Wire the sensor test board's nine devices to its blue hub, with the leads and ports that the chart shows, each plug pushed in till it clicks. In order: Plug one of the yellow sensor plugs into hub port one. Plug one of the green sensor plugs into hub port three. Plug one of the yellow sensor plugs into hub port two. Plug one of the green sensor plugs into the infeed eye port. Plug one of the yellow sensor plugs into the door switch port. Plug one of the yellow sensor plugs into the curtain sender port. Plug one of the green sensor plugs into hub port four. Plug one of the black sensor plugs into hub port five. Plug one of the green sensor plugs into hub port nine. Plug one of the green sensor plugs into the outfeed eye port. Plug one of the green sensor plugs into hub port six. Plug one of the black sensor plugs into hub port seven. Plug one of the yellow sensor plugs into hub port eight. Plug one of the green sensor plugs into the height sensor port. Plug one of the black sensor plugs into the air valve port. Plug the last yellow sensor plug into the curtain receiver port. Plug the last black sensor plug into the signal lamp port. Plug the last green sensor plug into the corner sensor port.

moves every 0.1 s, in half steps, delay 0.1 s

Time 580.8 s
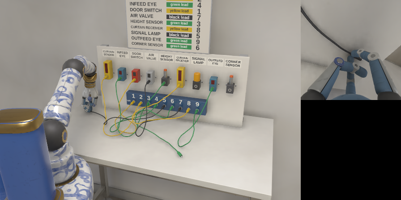C524 R410686643490599504407489534015t500529602i509503643m491503642e417599563

Rm515495491
Ri486496491m514498492
Rm513502494
Ri488495493m510505496
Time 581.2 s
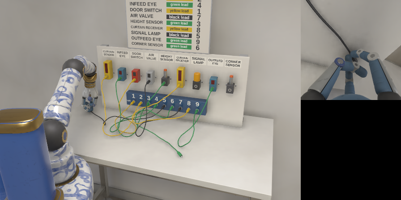C524 R410686643490599504407489534013t500529603i507504641m494496640e417599563

Ri491492493m508506497
hold
hold
Rt500499498i507504502m492505504
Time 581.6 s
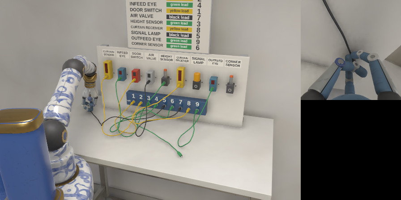C524 R410686643490599504407489534012t500529603i505505641m494496639e417599563

Rt500499497i507504499m491505501
Rm492504500
Ri511506503m490508503
Ri507503505m494508505
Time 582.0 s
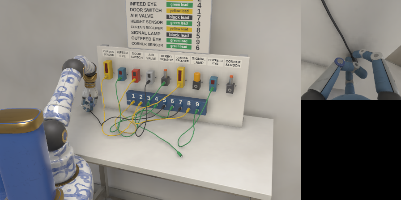C524 R410686643490599504407489534019t500528600i510508640m487500641e417599563

Rt500500501i503500504m498507505
Ri500499503m501504503
Rt500501502i500499502
Rt500501502
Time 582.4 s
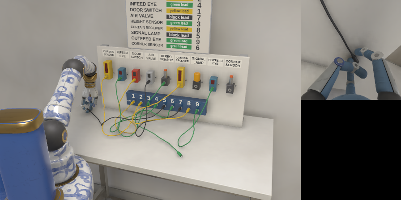C524 R410686643490599504407489534028t500528600i516510645m483509646e417599563

hold
Rt500500501
hold
hold
R500492498
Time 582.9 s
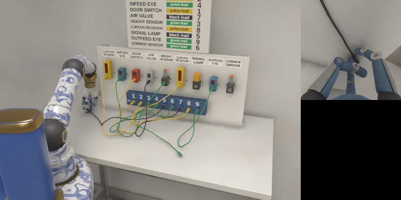C524 R410686643490599504407489534029t500529602i517510647m483509646e417599563

R498484500
R494472501
R487464504
R482462507
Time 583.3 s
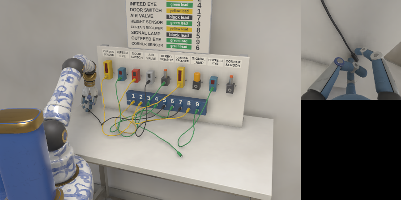C524 R409683643490599504407489534029t500528603i517510647m483509646e417598562

R478466508
R478476508
R482486507
hold
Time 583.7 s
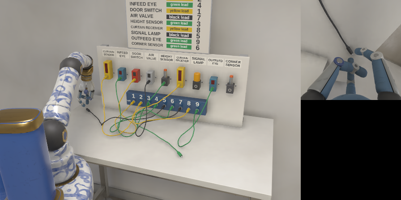C524 R405676644490599504407490534029t500528603i517510647m483509646e415597562

R496500501
hold
hold
hold
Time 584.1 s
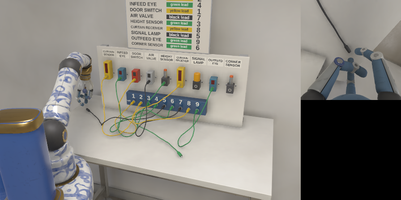C524 R404676645490599504407490534029t500528603i517510647m483509646e414598563

hold
hold
R509508498500518500500
R518518493500538500500
R522530490500554500500
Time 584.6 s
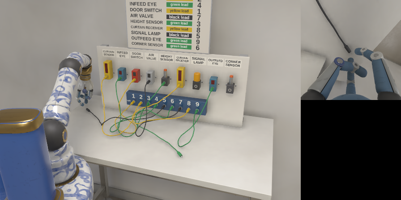C524 R404676645490599504408489538029t500528603i517510647m483509646e414598562

R525536488500558500500
R516536493500540500500
R509528498500518500500
R502516498
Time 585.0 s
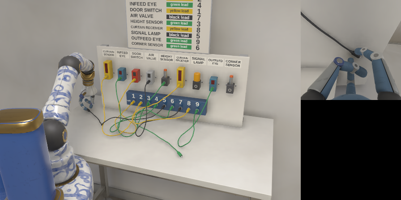C524 R409683643492599507427489568029t500529603i517510647m483509646e414595561

R500506498
hold
hold
hold
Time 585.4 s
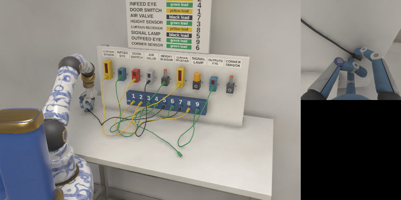C524 R409686643492599507429489570029t500528603i517510647m483509646e414596561

R500500500
R500502500
R500504500
R500506500
hold
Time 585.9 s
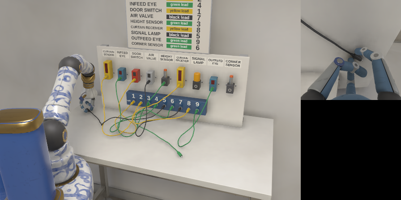C524 R409686643492599507429489569029t500528603i517510647m483509646e414596562

R500504500
R500504500
R500500500i499500500m500501501
Ri499499500
hold
Rm500502501
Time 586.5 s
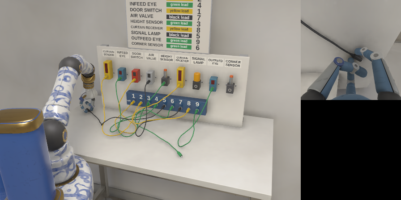C524 R409687643492599507429489569028t500528603i517510646m484509646e414596562

hold
Rm499503501
hold
R500500500i500501500m498503501
R500498500m497502501
R500498500500500498500
Rm497499500
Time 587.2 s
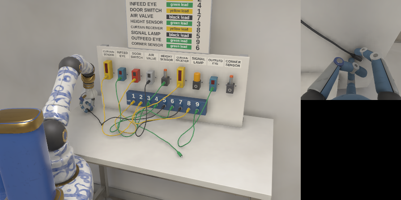C524 R409686643492599507429489569029t500528603i516510646m483511647e414596562

Rm500498499
Rm502498499
Ri497498500
Ri486491493m513493495
Ri486491492m515492492
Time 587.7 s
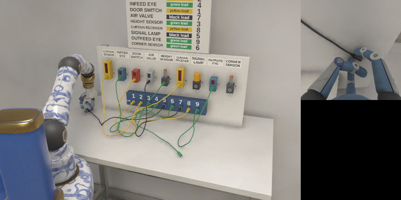C524 R409686643493599507429490569028t500529603i516510646m483510647e414596562

Ri486491491m515492492
Ri486493490m514492491
Ri485495490m515494490
Ri485498491
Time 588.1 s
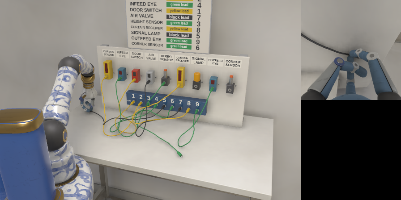C524 R409686643493599507429490569014t500528603i507500641m491503643e414596562

Ri487501492m514496491
Rt500500497i488504494m511495492
Rt500499497i492503496m510494493
hold
